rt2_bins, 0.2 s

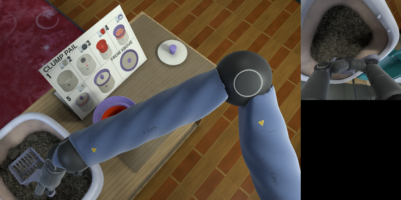R 776 155 182, 20 41 -89, -67 72 18, 0, tips 0 -4 166, 15 -26 117, -15 31 178. Base. Camera 444 -28 1173, 30 -26 -92, -65 -76 0

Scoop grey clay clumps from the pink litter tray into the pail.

0 129 130 141 124 156 128 255 128 128 128 128 128 128 128 128 128 128 128 128
